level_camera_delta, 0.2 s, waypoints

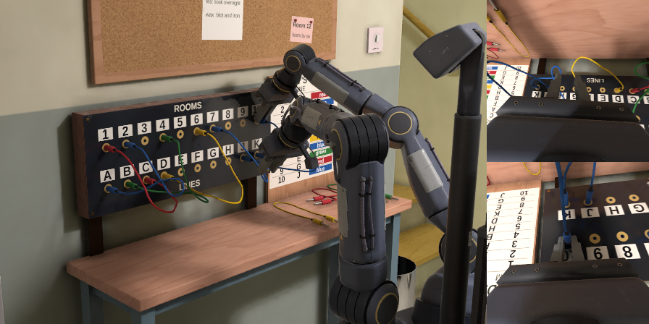R 49 343 1929, -44 77 46, -72 0 -70, 13. L 61 431 1689, -39 72 57, -82 0 -57, 26. Base. Camera 630, 0 24 97, 100 0 0

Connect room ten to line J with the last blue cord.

R500500500500500500513 L499501501500500500500 B500500500
